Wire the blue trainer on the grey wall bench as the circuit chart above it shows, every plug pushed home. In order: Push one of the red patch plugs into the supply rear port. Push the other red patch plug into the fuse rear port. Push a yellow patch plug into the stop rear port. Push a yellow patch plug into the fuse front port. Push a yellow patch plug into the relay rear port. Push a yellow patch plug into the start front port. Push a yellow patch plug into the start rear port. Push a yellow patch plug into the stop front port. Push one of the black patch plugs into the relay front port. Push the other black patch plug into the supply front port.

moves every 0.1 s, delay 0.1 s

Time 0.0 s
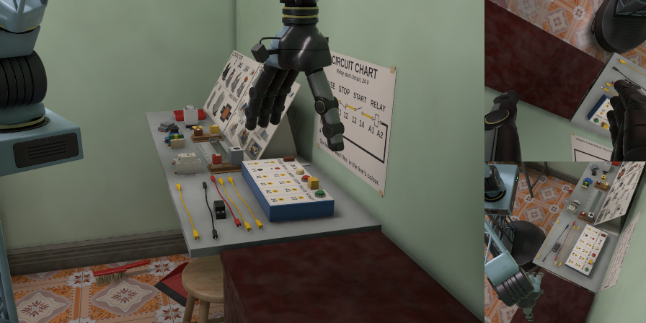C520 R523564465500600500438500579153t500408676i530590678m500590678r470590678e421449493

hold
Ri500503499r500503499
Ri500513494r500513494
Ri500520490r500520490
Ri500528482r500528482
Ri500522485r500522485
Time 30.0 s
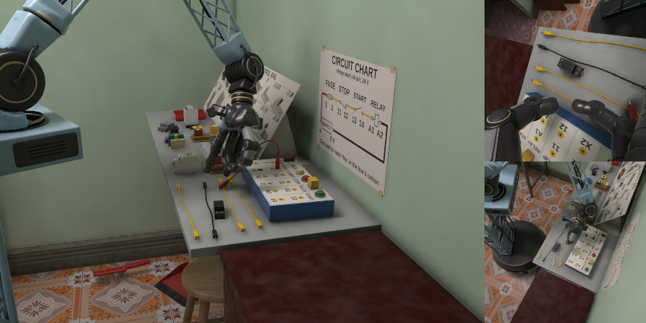C520 R496621560492584447452544576020t500478658i530625656m500520661r470625656e437466591

R499507498e502504504
R499505499e502503502
R499503496e501501500
R497502493e500500499
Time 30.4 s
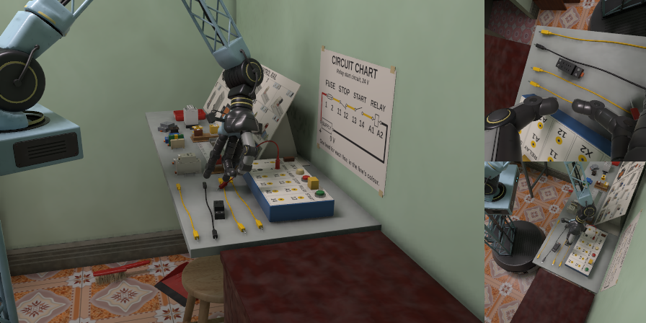C520 R496623559492584447452544576020t500478658i530625656m500520661r470625656e438468592

R495502490e500499497
R494502487e500498497
R494503486r500499501e501498497
R494503486r500499501e501498497
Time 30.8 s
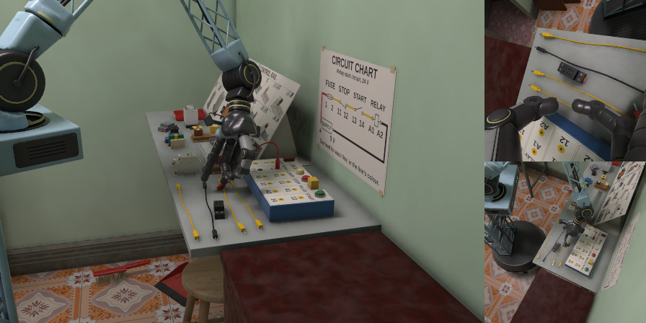C520 R494624554492585447452544576020t500478658i530625656m500520661r470625656e438467590

R494502488e500499497
R495501490500500500500e499499498
R497498493e498498499
R498495496
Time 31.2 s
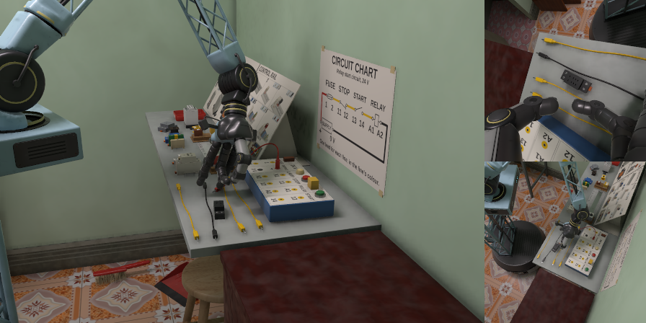C520 R491625549492585448453543577020t500478658i530625656m500520661r470625657e437466589

R499491499
R500488500
R500485500
R500484500
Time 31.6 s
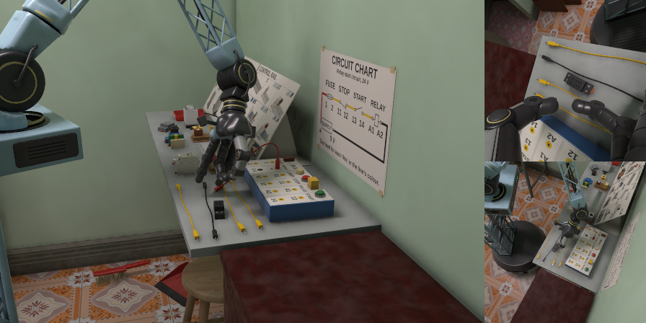C520 R491621549493585447452543577020t500478658i530625656m500520661r470625657e435463587

R500490500
hold
R500500500
hold
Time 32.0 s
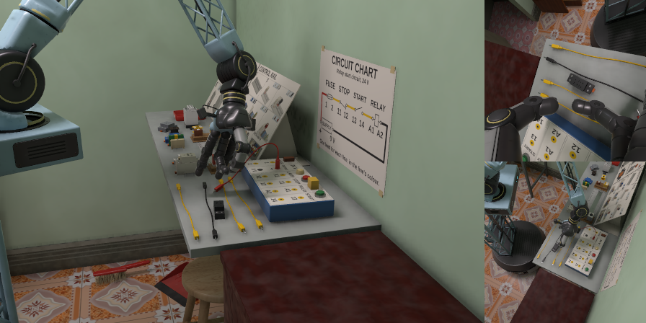C520 R491617549492585447452543577020t500478658i530625656m500520661r470625657e433461586

R500500501
R503503507
R505507514
R505509517
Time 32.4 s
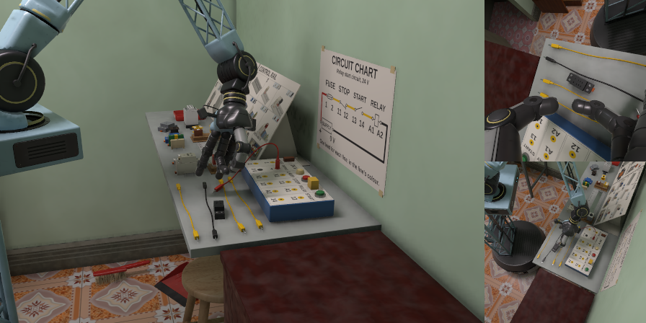C520 R492618551492585447453543577020t500478658i530625656m500520661r470625657e434463587

R504510516
R503510510
R501510504
R500508500
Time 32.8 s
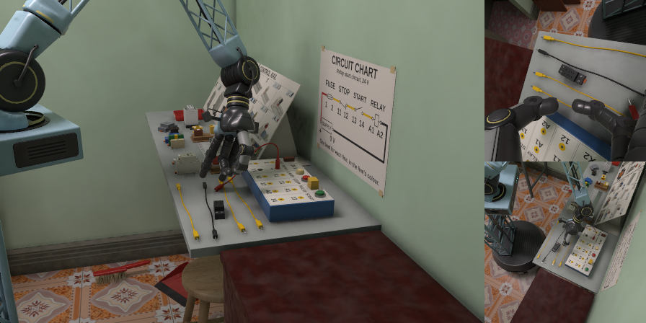C520 R494622556492584447452544576020t500478658i530625656m500520661r470625657e436467591

R499506499
R498503498
R497502496
R496501495
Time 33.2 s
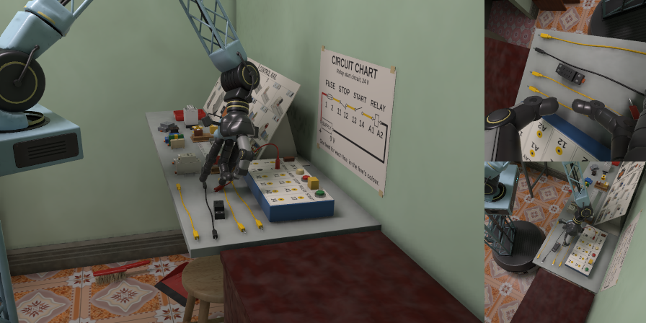C520 R493625556492585447452543577020t500478658i530625656m500520661r470625657e437467591

R496501495
R495501494r500500499
R494501492
R494500491
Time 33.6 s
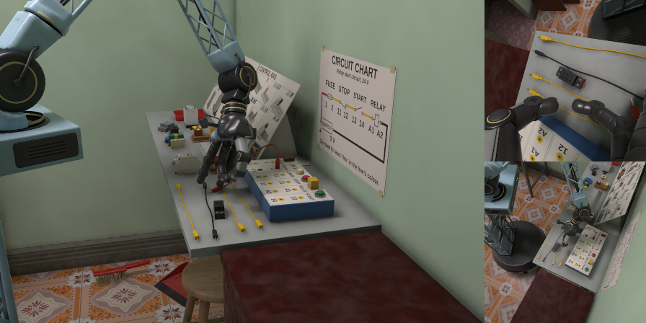C520 R491625553492585448453543577020t500478658i530625656m500520661r470625657e437467590

R494500491
R495498494r500502499
R498495497r500503498
R499489499r500499502
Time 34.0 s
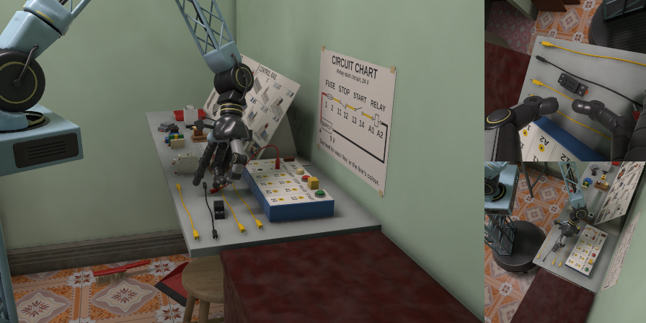C520 R489625550492585448452543577020t500478658i530625656m500520661r470627655e436465589

R500486500500500501500
R499486505502498504500
R498490512504496507500r500499501
R496498521507493512500
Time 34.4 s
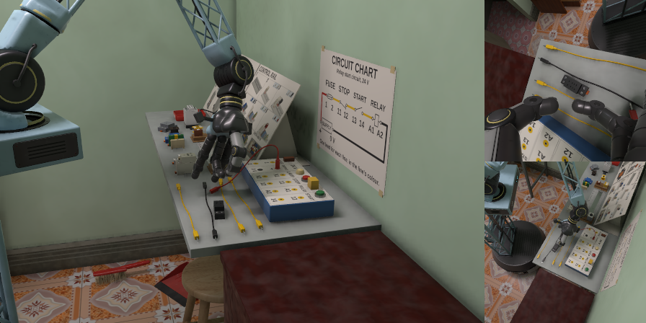C520 R488619552490586449449540576020t500478658i530625656m500520661r470624658e434461584

R494506528508491516500
R494515531508490518500
R493521534508490519500
R491525534507491519500e530528503
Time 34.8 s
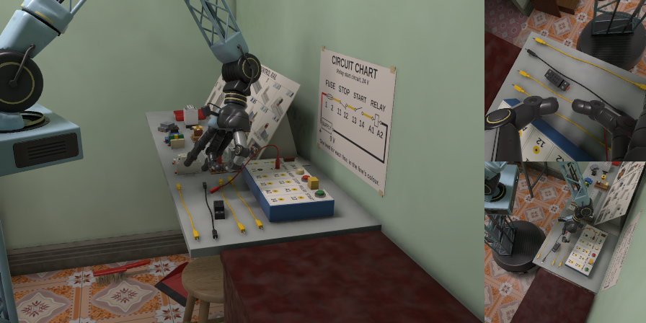C520 R486623564477587456432518571020t500478658i530625656m500520661r470625657e443466580

R491527532506492518500
R491526528505493515500
R492522523504494512500
R494512513502497507500
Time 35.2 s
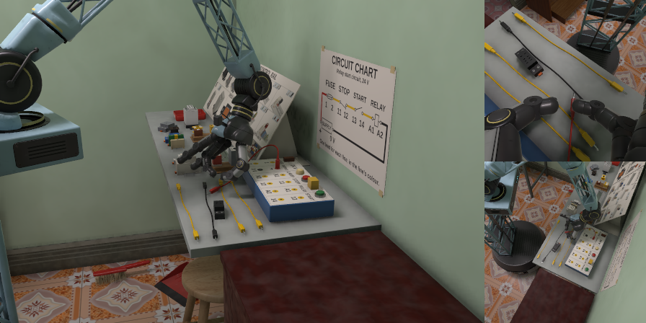C520 R482633577461583459422495563020t500478658i530625656m500520661r470625657e454478583

R498504505
hold
hold
hold
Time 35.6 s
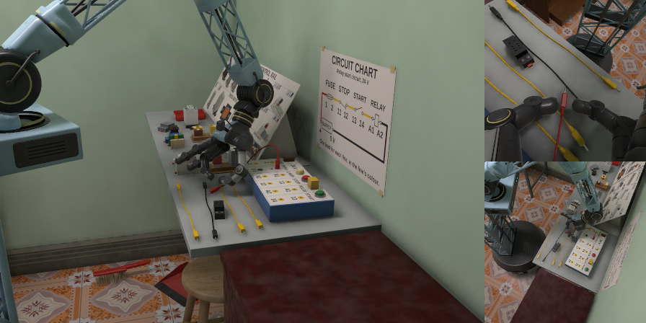C520 R481635579459581459422491562020t500478658i530625656m500520661r470625657e455479583

R501501501501502499500
R502503502501504498500
R502504502501505498500
R502504503501505498500
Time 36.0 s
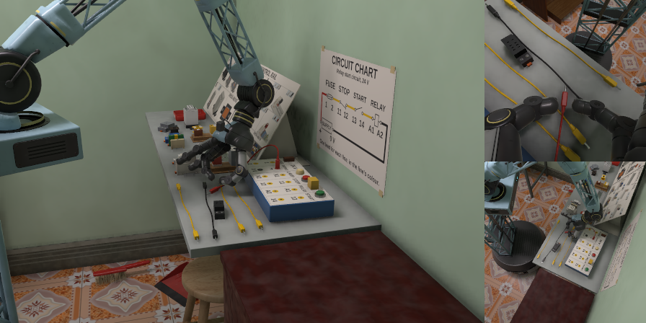C520 R481636580459582462424492565020t500478658i530625656m500520661r470625657e455480583

R502504503501505497500
R502504502501505497500
R501504501
R501504500
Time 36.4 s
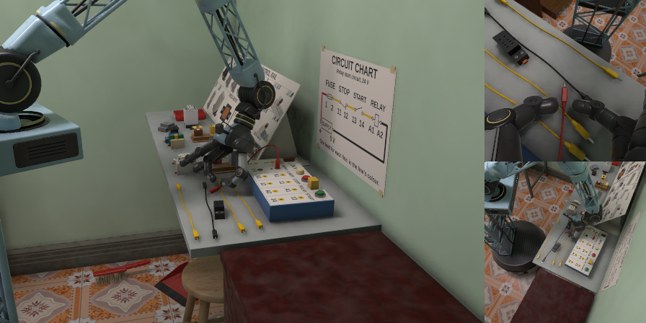C520 R482638581459584465429494570020t500478658i530625656m500520661r470625657e456480582

R500505500
R500505500
R500505500
R500504500
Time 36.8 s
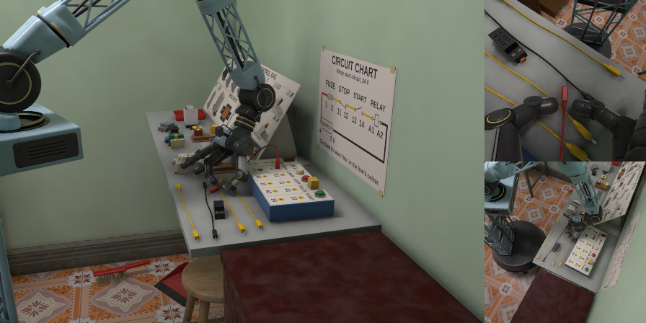C520 R482640581459584466429494570020t500478658i530625656m500520661r470625657e457482583

R500503500
R500502500
hold
hold
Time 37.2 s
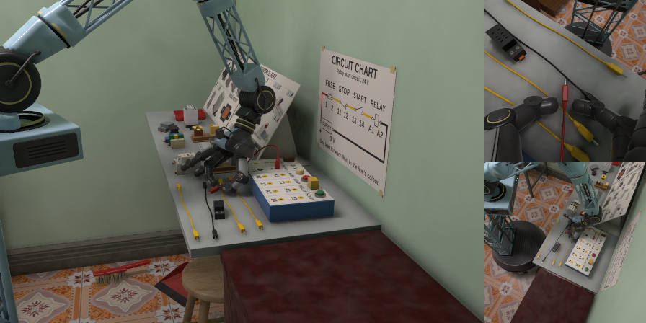C520 R482641581459584466429494570020t500478658i530625656m500520661r470625657e457482583

Rr500502498
Rr500499500
Rt500502500m500498500
Rt500505500m500494500
Rr500502498
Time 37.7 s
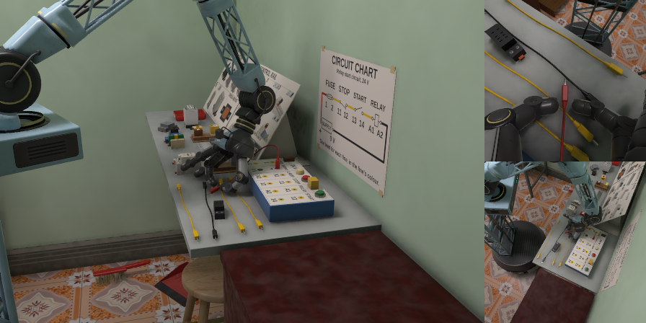C520 R482641581459584466429493570017t500479658i530625656m500519661r470622659e457482583

Rt500504500m500494500
Rt500504500m500494500
Rm500494500
Rt500504500m500494500
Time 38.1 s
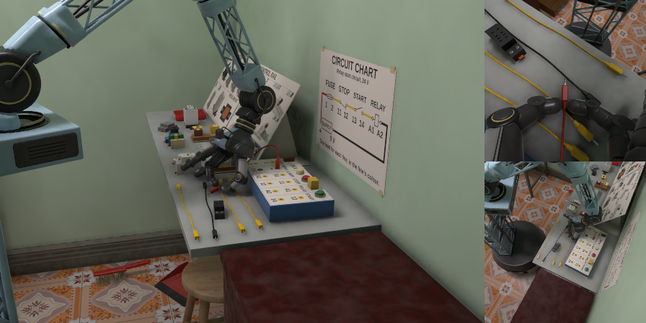C520 R482641581459585466429493570005t500483658i530625656m500512661r470622659e457482582

Rt500504499m500494499
Rt500502498i500499501m500495497r500502498
Rt500508495i500494505m500486491r500499501
Rt500513491i500493506m500478485r500495504
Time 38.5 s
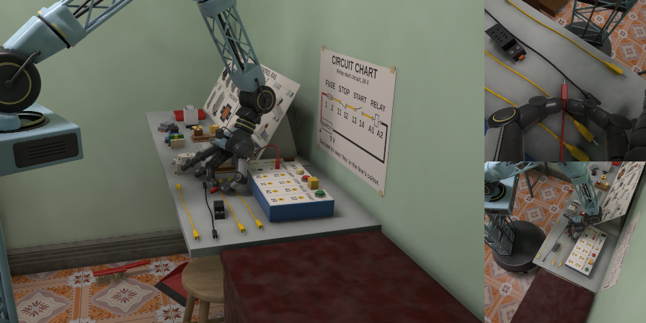C520 R482641581459585466429493570003t500484659i530624657m500510661r470622659e457482582

Rt500515490i500493506m500476483r500492507
R500500499i500492506r500490508
R500498499i500492506r500489508
R500495499i500492506
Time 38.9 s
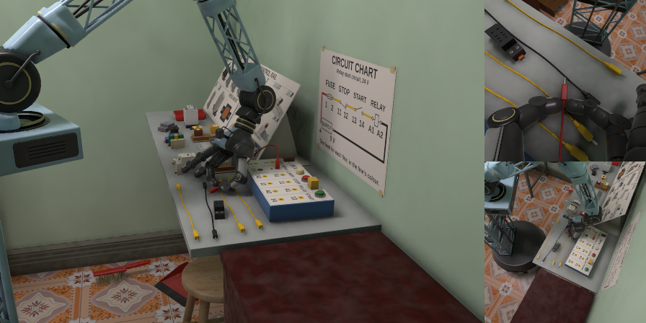C520 R482641581458585466429493570003t500484659i530614665m500510661r470618663e457482582

R500491499i500492505
R500489499i500492505r500492505
R500485500t500514491i500492505m500478485r500492505
R500482500t500511493i500492505m500483489r500492505
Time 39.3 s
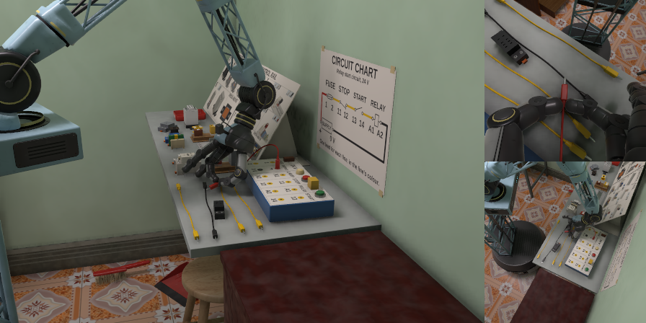C520 R482636581459585466429494570003t500484659i530605671m500510661r470607670e455478581

R500483500t500508495i500492504m500487493r500492505
R500486500r500493504
R500492500r500496502
Ri500496501
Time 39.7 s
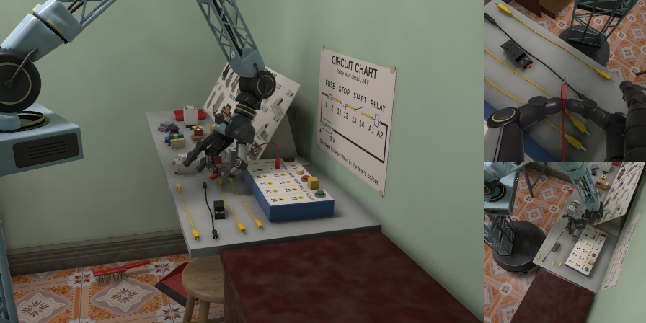C520 R482630581459585466429494570003t500484659i530597675m500510661r470599675e452474580

hold
Rr500499500
R500499501501500500500
R504496503504500497500
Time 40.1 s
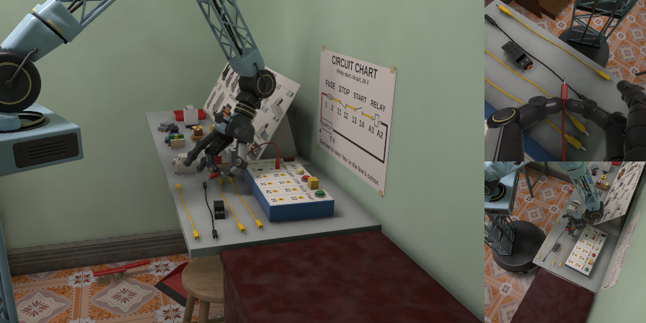C520 R482630581459585466429493570003t500484659i530594676m500510661r470598675e452474579

R510492506508499492500m500487492r500497501
R516486511513497487500t500509495i500501500m500486492
R521482515518496483500
R524480516522496480500t500510494m500484490
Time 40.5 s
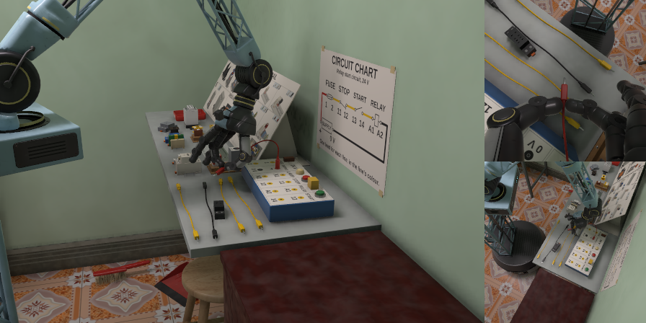C520 R489625586476595481425494566003t500484659i530595676m500510662r470595676e446464571

R525480515524495479500t500511493m500482488e478468460
R521484511521496483500t500513492m500480486e484477466
R515490508516497487500t500514491m500478485e492486468
R512494506514497489500t500515490m500476483e499492465
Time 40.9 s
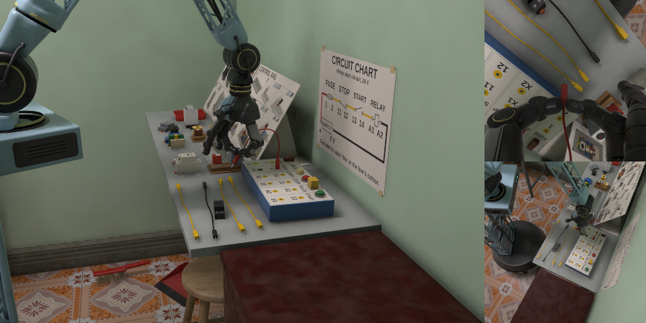C520 R498619592500600508420495560003t500484659i530595676m500510661r470595676e439455557

R510494504513498490500
R508495503512498492500
R506498503510498493500
R507499502510498493500
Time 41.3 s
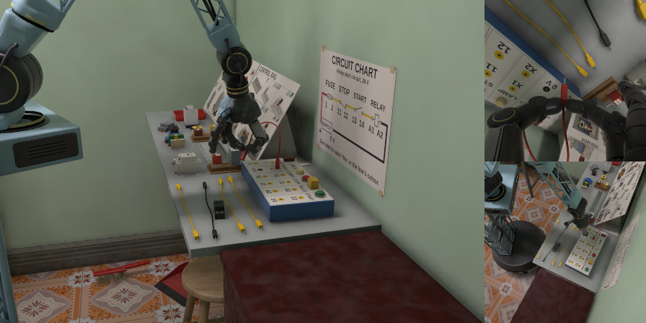C520 R502617594512596524418496557003t500484659i530595676m500510661r470595676e440453543

R506499502510498494500
R506498502509499494500
R506499502509499494500
R505499503510498494500
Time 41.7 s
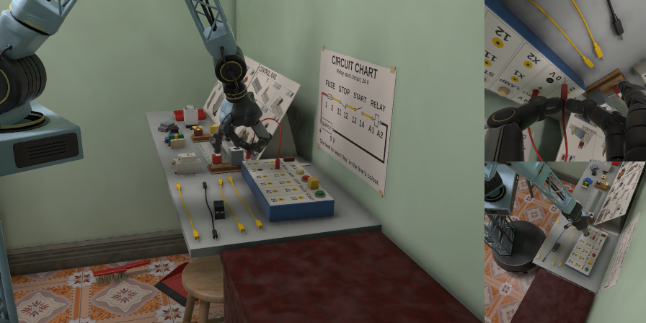C520 R505616595520591536416497555003t500484659i530595676m500510661r470595676e445456527

R507499501510498494500
R507500501510498494500
R506500503511498494500
R507499502511498494500
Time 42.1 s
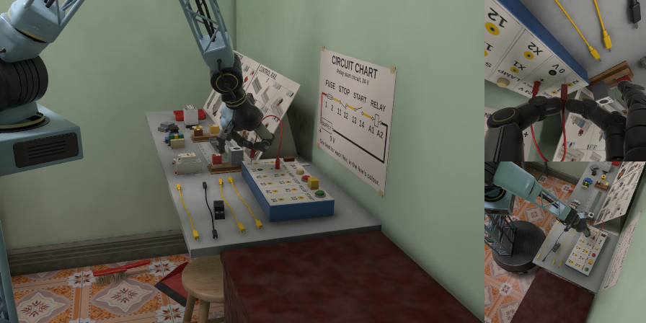C520 R508616597527583549414498552003t500484659i530595676m500510661r470595676e450465506

R508499502511498494500
R510501505512498493500e514541447
R513502508513498492500e516549448
R516503512512498493500
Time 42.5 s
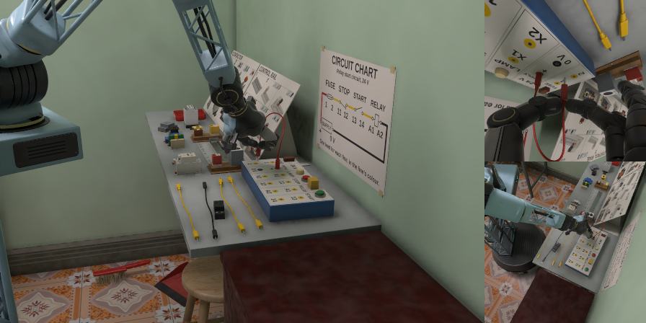C520 R513615599533571562413498549003t500484659i530595676m500510661r470595676e456481486

R519504517508498495500
R519506519505499497500t500514491i500499500m500478485
R515507517t500513492m500479487r500499501
R509506511502500499500t500512493i500499501m500482488r500498501
